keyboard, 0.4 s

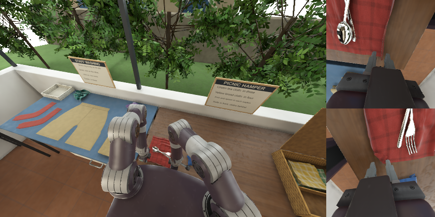R 84 915 224, 0 100 1, 29 -1 96, 30. L -134 916 281, 1 100 0, -29 1 -96, 26. Base. Head 15 48. Camera 960, 0 75 67, 100 0 0

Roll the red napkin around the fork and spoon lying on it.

R> a2 f7 s1 L> d1 f7 s1
